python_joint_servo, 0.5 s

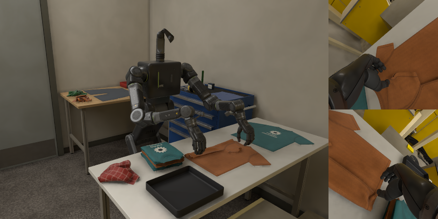R joints 44 18 -40 84 22 -83 34, 564 -130 870, -12 0 -99, 99 1 -12, 32, tips 14 23 125, 21 71 125, 4 70 125, -12 71 122, -28 73 109. L joints 48 10 -25 63 16 -76 18, 634 176 869, -12 0 -99, -99 -1 12, 32, tips 15 -24 125, 21 -70 126, 4 -70 126, -13 -71 122, -28 -73 109. Torso joints 342. Base. Camera 1470 -1019 1482, -78 56 -29, 58 81 2
right.servo_j([0.759, 0.312, -0.693, 1.460, 0.390, -1.442, 0.602])
right.gripper.move(0.032)
right.move_thumb(0.014, 0.023, 0.125)
right.move_index(0.021, 0.071, 0.125)
right.move_middle(0.004, 0.070, 0.125)
right.move_ring(-0.012, 0.071, 0.122)
right.move_little(-0.028, 0.073, 0.109)
left.servo_j([0.846, 0.171, -0.438, 1.097, 0.276, -1.328, 0.320])
left.gripper.move(0.032)
left.move_thumb(0.015, -0.024, 0.125)
left.move_index(0.021, -0.070, 0.126)
left.move_middle(0.004, -0.070, 0.126)
left.move_ring(-0.013, -0.071, 0.122)
left.move_little(-0.028, -0.073, 0.109)
torso.move(0.342)
base.move(0.000, 0.000, 0.000)

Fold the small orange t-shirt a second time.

right.servo_j([0.756, 0.316, -0.696, 1.473, 0.322, -1.352, 0.619])
right.move_thumb(0.015, 0.023, 0.125)
right.move_middle(0.004, 0.071, 0.125)
left.servo_j([0.841, 0.174, -0.439, 1.111, 0.238, -1.228, 0.336])
left.move_ring(-0.012, -0.071, 0.122)
